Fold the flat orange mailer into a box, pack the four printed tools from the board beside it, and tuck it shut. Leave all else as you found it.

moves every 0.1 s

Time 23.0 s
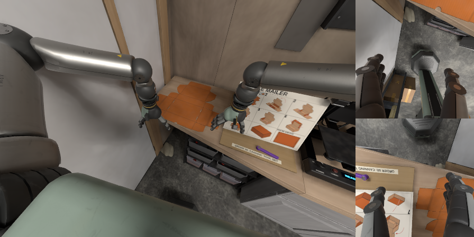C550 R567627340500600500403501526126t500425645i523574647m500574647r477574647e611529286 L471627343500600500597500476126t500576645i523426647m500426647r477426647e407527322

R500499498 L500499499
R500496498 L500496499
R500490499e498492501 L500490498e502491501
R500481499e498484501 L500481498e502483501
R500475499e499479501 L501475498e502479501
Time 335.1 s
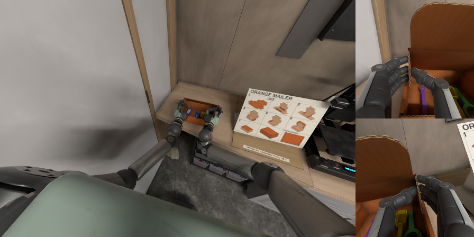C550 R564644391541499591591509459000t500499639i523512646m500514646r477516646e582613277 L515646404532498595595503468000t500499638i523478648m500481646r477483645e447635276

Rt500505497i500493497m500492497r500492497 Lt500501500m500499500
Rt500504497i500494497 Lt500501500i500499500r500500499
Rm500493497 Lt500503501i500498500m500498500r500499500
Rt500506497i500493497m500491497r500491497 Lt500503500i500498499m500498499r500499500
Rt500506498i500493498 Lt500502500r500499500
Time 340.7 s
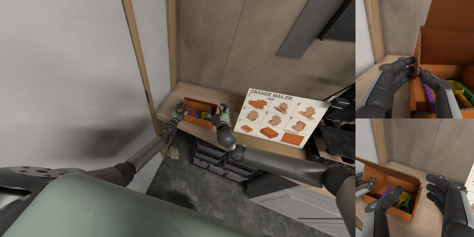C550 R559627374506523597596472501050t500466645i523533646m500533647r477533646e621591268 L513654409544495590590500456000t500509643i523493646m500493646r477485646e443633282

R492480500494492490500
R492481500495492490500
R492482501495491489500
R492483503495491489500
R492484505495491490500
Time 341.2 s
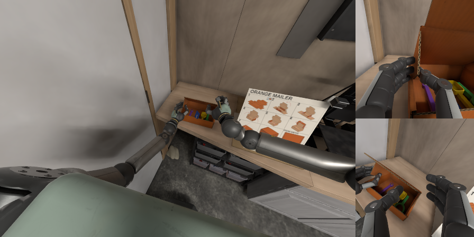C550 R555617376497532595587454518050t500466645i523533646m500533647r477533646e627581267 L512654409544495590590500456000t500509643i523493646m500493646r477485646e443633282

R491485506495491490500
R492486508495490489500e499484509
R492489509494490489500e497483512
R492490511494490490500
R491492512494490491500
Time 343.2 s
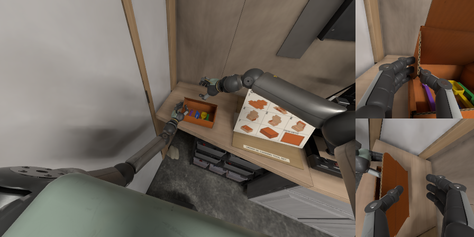C550 R540612401462564566526438574050t500466645i523533646m500533647r477533646e610561290 L513654409544495590590500456000t500509643i523493646m500493646r477485646e443633282

R500504487
R501509476
R500513475
R496516479
R494522484e503512495 Lt500495498i500504498m500509496r500501500
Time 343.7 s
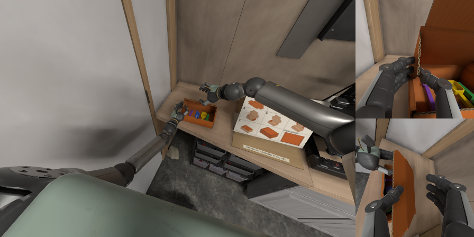C550 R539618391462564567526438574048t500467644i523533646m500533647r477533646e615565285 L512654409544495590590500456000t500509643i523493646m500493646r477485646e443633282

R496526490e501510497 Lt500494497
R498529495t500495501 Lt500492497i500505498m500510496r500504499
R500529500 Lt500489495m500510495r500505498
R502528505t500493501 Li500506498r500506498
R504524508t500492502 Lt500488495m500511495
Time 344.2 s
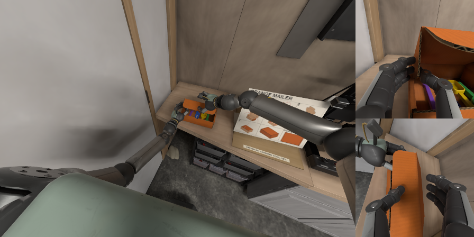C550 R539631390461564566526439574047t500469644i523533646m500533647r477533646e615571285 L512654409544495590590500456000t500509643i523494645m500493646r477484646e443633282

R503515506 Lr500506498
Rt500492502
hold
hold
R502508503504500498500t500500499i500498500m500498500r500499500
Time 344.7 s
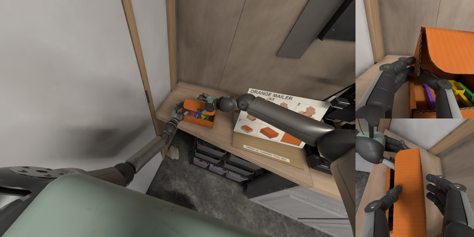C550 R539634391461564566526439575053t500463646i523533646m500533647r477533646e614573285 L513654409544495590590500456000t500509643i523494646m500493646r477484646e443633282

R503515507508500497500t500503499i500499500
R503515509509500497500t500514497i500494499m500493499r500494499
R503510508509500497500t500520495i500490498m500490498r500490498 Lt500493497i500504498m500509496r500504499
R503505507509500497500t500526492i500486497m500486497r500485497 Lr500503499
R504505505508501497500t500527489i500485496m500485496r500485496 L500499498
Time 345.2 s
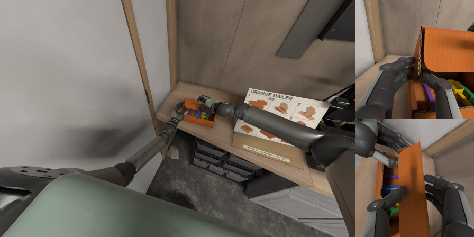C550 R540639396463555575522427565032t500477642i523526645m500526645r477526645e613578283 L512654409543495590590500456000t500509644i523493646m500493646r477484646e443633282

R504506505505501497500t500520492i500488497r500488497e496503502 Lt500492496
R504507505503500498500t500518493i500483496m500484496r500485497 Lt500490495i500505498m500510495r500504499
R505507505t500513496i500483496m500484496r500485497 Lt500488495i500506498m500511495r500505499
R504506503501501499500i500484496m500485497 Lt500488494i500507497m500512495r500506498
R503507501t500510497i500486497m500488498 Lt500493497i500504498m500509496r500503499
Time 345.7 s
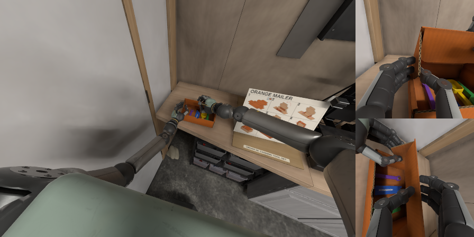C550 R541639399465550579521422559006t500492638i523516643m500515643r477514643e612579284 L513654410544495590590500456000t500509644i523494646m500493646r477484647e444632282

R503508500499500499500t500506499i500491499m500492499r500493499 Lt500491496i500505498m500510496r500504499
Rt500501501i500495500m500496500r500497501 Lt500489495m500511495
Rt500496502i500497500m500499500r500500501 Lt500488494i500506497r500506498
R502507500t500491504i500499500m500501501r500502501 Lt500491496i500505498m500509496r500504499
R502504500t500490504i500499500m500501501r500502501 Lt500497499i500502500m500503499r500501500
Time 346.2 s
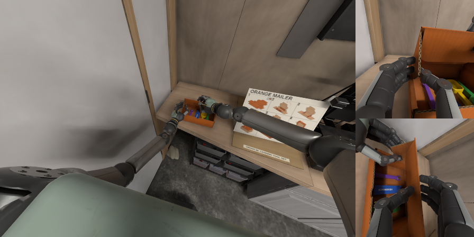C550 R542639399465550579521422559010t500489641i523517645m500517645r477516645e612579284 L513654410544495590590500456000t500509644i523494646m500493646r477484647e444632282

R502501500499499499500t500491504i500499501r500502501 Lt500501500i500499500m500499500r500499500
Ri500499500m500501500r500502500
Rr500502500 L499499498t500499500i500501500m500501500r500501500
Rt500497500m500501500 L497499494500501500500t500499500i500501500m500501500r500501500
Rt500497501i500499500 L494499489t500501500i500499500m500500499r500499500e489500496
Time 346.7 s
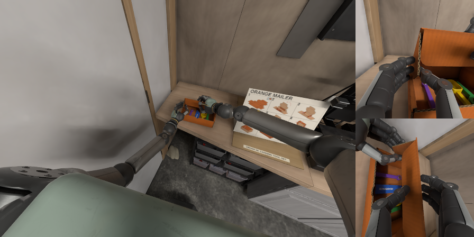C550 R542639399464551578520423560021t500481644i523520646m500519646r477519646e612579284 L512654409544495590590500456002t500511644i523492647m500491647r477483647e442633281

L488499476500501500500t500505500i500495499m500496499r500495500
Rt500501500m500499500 L483498463t500502500i500497500m500498500r500499500
R500503498503500499500t500508497i500496499m500496499r500497499 L479498456t500505499i500495500m500495500r500497500
R499506495505500498500r500496499 L478496456t500503500i500496500m500496500r500499500
R498511491505500498500t500502500i500498500m500499500r500499500 L480495460t500506501i500493500m500493500r500495500
